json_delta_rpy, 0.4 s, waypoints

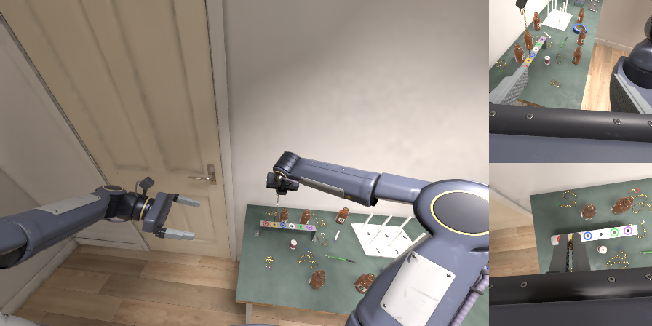R 542 -183 1126, 46 -11 -88, -22 -98 1, 4. L 379 129 1187, 0 -92 -40, -100 -3 7, 110. Base. Camera 61 -5 1608, 82 -5 -57, -6 -100 0

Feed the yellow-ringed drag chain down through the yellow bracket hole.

{"right": {"position": {"x": 18.1, "y": -11.1, "z": -0.8}, "rotation": {"roll": 0.0, "pitch": -0.2, "yaw": 0.0}, "grip": 0.00}, "left": {"position": {"x": 0.1, "y": 0.1, "z": 0.2}}, "base": {"forward": -0.1, "left": 0.0, "turn_left": 0.0}}
